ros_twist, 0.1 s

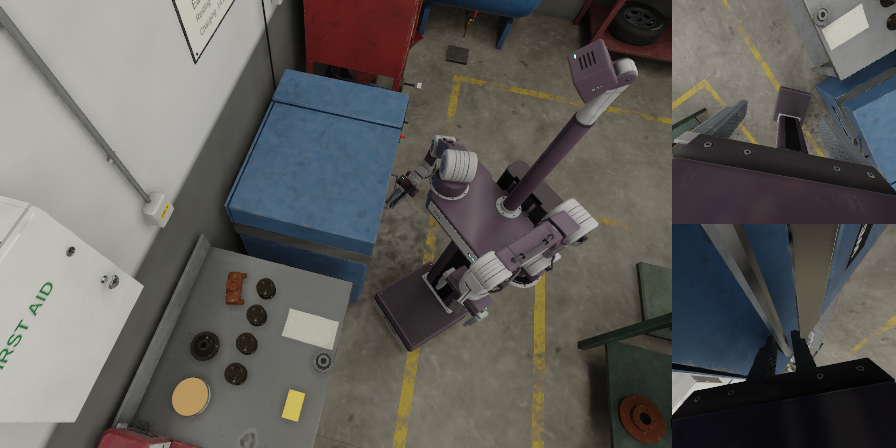R 98 -396 915, 87 16 -47, -48 48 -73, 24. L 387 186 1488, 0 0 -100, 0 -100 0, 110. Camera 843 255 2526, -25 -38 -89, -86 51 3

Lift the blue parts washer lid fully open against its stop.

right_twist: {linear: {x: 0.000, y: 0.000, z: 0.000}, angular: {x: 0.00, y: 0.00, z: 0.00}}
right_gripper: {position: 0.000}
left_twist: {linear: {x: 0.000, y: 0.000, z: 0.000}, angular: {x: 0.00, y: 0.00, z: 0.00}}
left_gripper: {position: 0.110}
